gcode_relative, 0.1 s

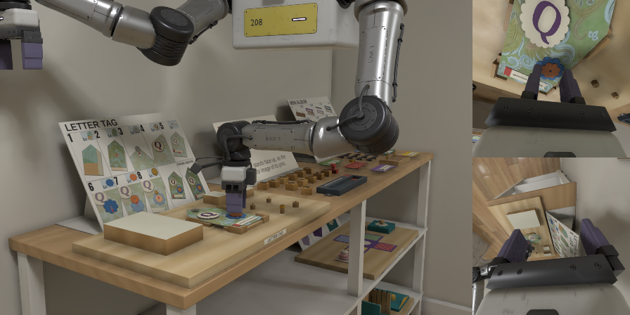R 610 -315 403, 0 0 -100, 0 -100 0, 94. L 227 -37 59, 0 0 -100, -92 -39 0, 35. Base. Camera 1193 627 384, -81 -56 -17, -57 82 0

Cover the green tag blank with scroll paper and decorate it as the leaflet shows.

T2 G91 G1 X-11.5 Y6.6 Z11.9 A0.0 B0.0 C0.0 S27.7
